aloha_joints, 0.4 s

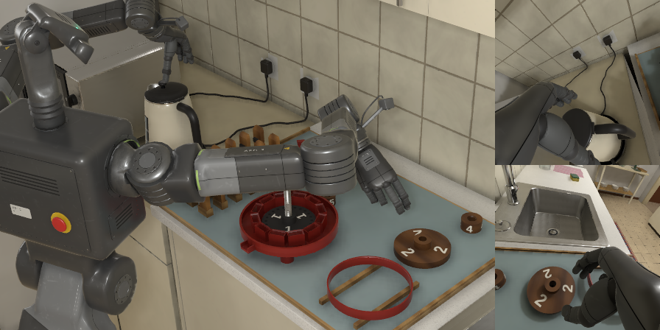R joints 119 75 -130 100 -117 106 -14, 372 -584 148, 27 -29 -92, -73 -68 0, 52, tips 15 13 124, 24 80 125, 6 80 126, -10 41 66, -22 39 60. L joints 102 24 -82 93 67 -89 68, 531 48 288, 0 0 -100, -100 0 0, 96, tips 15 12 123, 21 -106 124, 4 -106 125, -13 -107 122, -28 -104 102. Torso joints 377. Base. Camera -1056 -1019 1186, 74 41 -53, 45 -89 -7
[1.778, 0.418, -1.422, 1.622, 1.170, -1.554, 1.179, 1.00, 0.015, 0.012, 0.123, 0.021, -0.106, 0.124, 0.004, -0.106, 0.125, -0.013, -0.107, 0.122, -0.028, -0.104, 0.102, 2.080, 1.308, -2.262, 1.744, -2.039, 1.856, -0.250, 0.54, 0.015, 0.013, 0.124, 0.024, 0.080, 0.125, 0.006, 0.080, 0.126, -0.010, 0.041, 0.066, -0.022, 0.039, 0.060, 0.377, 0.000, 0.000, 0.000]

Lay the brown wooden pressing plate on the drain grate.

[1.776, 0.420, -1.424, 1.625, 1.168, -1.552, 1.180, 1.00, 0.015, 0.012, 0.123, 0.021, -0.106, 0.124, 0.004, -0.106, 0.125, -0.013, -0.107, 0.122, -0.028, -0.104, 0.102, 1.824, 1.251, -2.201, 1.462, -2.052, 1.658, -0.247, 0.54, 0.015, 0.013, 0.124, 0.024, 0.080, 0.125, 0.006, 0.081, 0.126, -0.010, 0.041, 0.066, -0.021, 0.039, 0.060, 0.379, 0.000, 0.000, 0.000]
